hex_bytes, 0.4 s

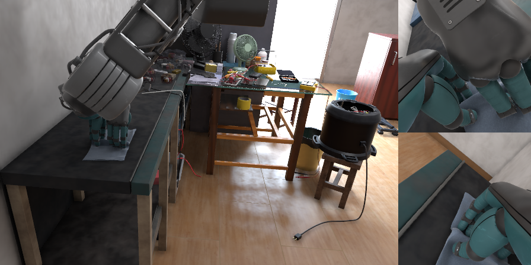R -220 457 882, 0 100 0, 1 0 -100, 19, tips 15 28 125, 21 63 125, 4 61 125, -12 62 121. L -301 456 890, -1 100 1, 1 1 -100, 18, tips 15 -28 125, 21 -60 126, 4 -61 125, -13 -58 122. Base. Camera 1097, 3 42 91, 100 -6 0

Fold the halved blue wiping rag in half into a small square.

7FC7FF807800800800F137FE81A7FB8067C38007FF7C98018007C18018017FF804800800800FD87FF7B17F88008597FD8018528017FF84F801800800800
